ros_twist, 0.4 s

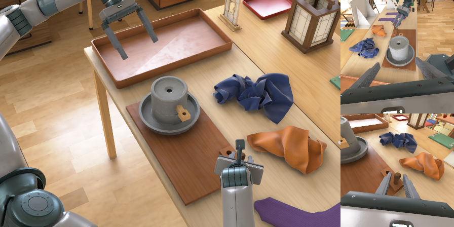R 693 -265 77, 63 44 -64, 57 -82 0, 42. L 662 233 218, 6 -74 -67, -100 -9 0, 128. Camera 61 -702 1115, 41 52 -75, 79 -62 0

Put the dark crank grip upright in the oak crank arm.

right_twist: {linear: {x: 0.007, y: 0.006, z: -0.014}, angular: {x: 0.00, y: 0.00, z: 0.00}}
right_gripper: {position: 0.042}
left_twist: {linear: {x: 0.000, y: 0.000, z: 0.000}, angular: {x: 0.00, y: 0.00, z: 0.00}}
left_gripper: {position: 0.128}
